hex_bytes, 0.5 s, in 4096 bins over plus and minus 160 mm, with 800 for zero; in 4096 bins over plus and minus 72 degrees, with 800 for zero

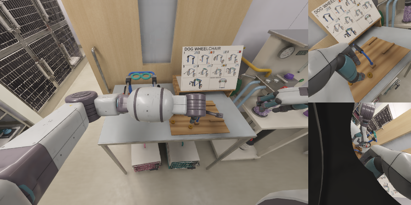R 523 396 333, 10 94 32, -96 0 29, 33, tips 21 31 153, 34 84 155, 9 84 154. L 221 542 393, 8 100 0, -25 2 -97, 21, tips 21 -29 154, 22 -86 155, 9 -54 92. Head -3 47. Camera 1537, 0 73 68, 100 0 0

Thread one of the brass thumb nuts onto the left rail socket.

8007FF800800800800B90800800800800800800800800800820864A6E803804791D36800800800800800800800800800800800
